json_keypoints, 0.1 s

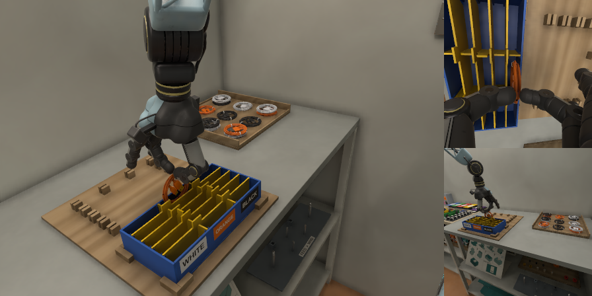R 636 160 983, 16 2 -99, 98 11 16, 4, tips 0 -15 158, 30 95 176, 0 12 161, -30 95 177. Base. Camera 180 476 1339, 62 -62 -49, -73 -68 -5
{"arm": {"points": [616.9, 157.9, 1101.3, 624.7, 158.9, 981.0, 648.1, 161.6, 984.9], "thumb": [0.0, -14.9, 158.5], "index": [30.3, 94.7, 176.3], "middle": [0.0, 12.3, 160.6], "ring": [-30.3, 94.6, 176.6]}, "base": [0.0, 0.0, 0.000]}

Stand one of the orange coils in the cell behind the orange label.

{"arm": {"points": [615.7, 157.6, 1079.3, 625.8, 159.1, 959.4, 645.3, 161.4, 962.7], "thumb": [0.0, -7.2, 154.1], "index": [30.3, 94.6, 176.4], "middle": [0.0, 0.3, 153.2], "ring": [-30.3, 94.5, 176.7]}}
